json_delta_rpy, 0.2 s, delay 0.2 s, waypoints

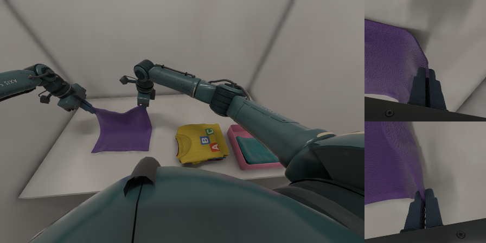R 580 57 918, 17 24 -96, 98 -18 13, 4. L 617 301 919, 9 -27 -96, 98 -15 14, 3. Base. Head -14 50. Camera 104 -19 1335, 62 -16 -77, -24 -97 0

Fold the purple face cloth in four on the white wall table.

{"right": {"position": {"x": 7.8, "y": -1.9, "z": -12.0}, "rotation": {"roll": -0.3, "pitch": -2.4, "yaw": -0.3}, "grip": 0.06}, "left": {"position": {"x": 7.8, "y": -1.9, "z": -12.0}, "rotation": {"roll": -0.6, "pitch": -2.4, "yaw": 0.5}, "grip": 0.00}, "base": {"forward": 0.0, "left": -0.1, "turn_left": 0.0}}
